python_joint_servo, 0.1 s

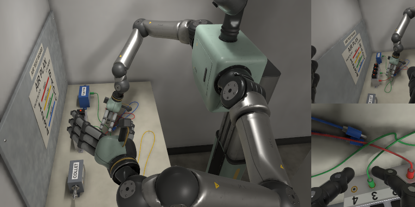R joints 77 48 -109 107 -50 -33 63, 525 -226 967, 35 1 -94, 18 98 8, 24, tips 0 -22 145, 23 102 129, 0 20 147, -23 103 129. L joints 28 79 2 93 -59 62 130, 510 359 1484, 28 -96 -10, -91 -23 -34, 126, tips 0 76 145, 23 -74 147, 0 -74 147, -23 -74 147. Torso joints 937. Base. Camera 472 839 1939, -15 -76 -63, -99 15 5
right.servo_j([1.340, 0.837, -1.904, 1.873, -0.880, -0.577, 1.092])
right.gripper.move(0.024)
right.move_thumb(0.000, -0.022, 0.145)
right.move_index(0.023, 0.102, 0.129)
right.move_middle(0.000, 0.020, 0.147)
right.move_ring(-0.023, 0.103, 0.129)
left.servo_j([0.482, 1.382, 0.035, 1.626, -1.036, 1.089, 2.276])
left.gripper.move(0.126)
left.move_thumb(0.000, 0.076, 0.145)
left.move_index(0.023, -0.074, 0.147)
left.move_middle(0.000, -0.074, 0.147)
left.move_ring(-0.023, -0.074, 0.147)
torso.move(0.937)
base.move(0.000, 0.000, 0.000)

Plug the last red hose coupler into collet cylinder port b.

right.servo_j([1.331, 0.904, -1.889, 1.853, -0.919, -0.589, 1.187])
right.move_index(0.023, 0.103, 0.129)
right.move_ring(-0.023, 0.102, 0.130)
left.servo_j([0.485, 1.384, 0.030, 1.623, -1.034, 1.091, 2.275])
